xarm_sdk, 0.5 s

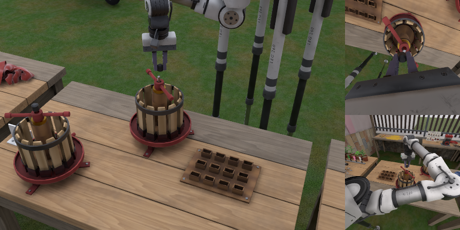R 661 75 324, 0 0 -100, 85 -53 0, 21. Base. Camera 1329 1016 1016, -48 -62 -62, -79 61 -1
arm.set_servo_cartesian([660.9, 74.5, 323.8, -179.8, 0.2, 58.3])
arm.set_gripper_position(162)
base.move(0.0, 0.0, 0.0)

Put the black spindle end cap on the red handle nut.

arm.set_servo_cartesian([664.8, 72.2, 309.7, -179.8, 0.2, 58.9])
arm.set_gripper_position(0)
base.move(-0.2, 0.0, 0.0)
